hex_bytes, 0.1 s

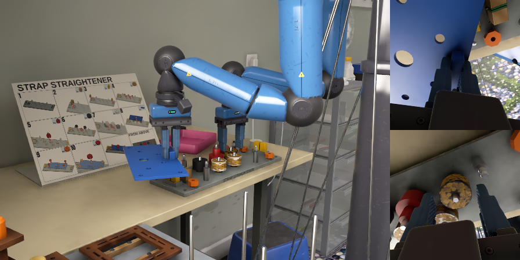R 114 355 1260, 0 100 0, 83 0 56, 56. L -60 300 996, 0 100 0, 97 0 26, 13. Base. Camera 404, 0 24 97, 100 0 0

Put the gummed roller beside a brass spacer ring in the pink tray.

7FC80285C800800800684800800800800800800FF5800800800
